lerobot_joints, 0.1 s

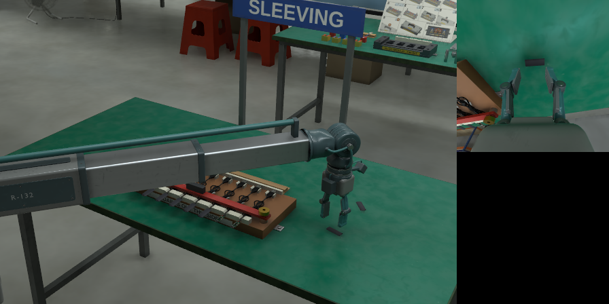R joints 8 91 244 244 0 -92 -26, 987 -130 50, -1 0 -100, 30 -95 0, 47. Torso joints 546. Base. Camera 186 -1218 903, 37 81 -45, 91 -41 1
{"j1.pos": 7.9, "j2.pos": 91.3, "j3.pos": 243.7, "j4.pos": 243.7, "j5.pos": 0.1, "j6.pos": -91.6, "j7.pos": -25.7, "grip.pos": 49, "t1.pos": 546.0, "forward.pos": 0.0, "left.pos": 0.0, "turn_left.pos": 0.0}

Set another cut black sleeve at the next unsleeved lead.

{"j1.pos": 8.1, "j2.pos": 90.6, "j3.pos": 246.5, "j4.pos": 246.5, "j5.pos": 0.1, "j6.pos": -90.6, "j7.pos": -25.6, "grip.pos": 49, "t1.pos": 546.1, "forward.pos": 0.0, "left.pos": 0.1, "turn_left.pos": 0.0}
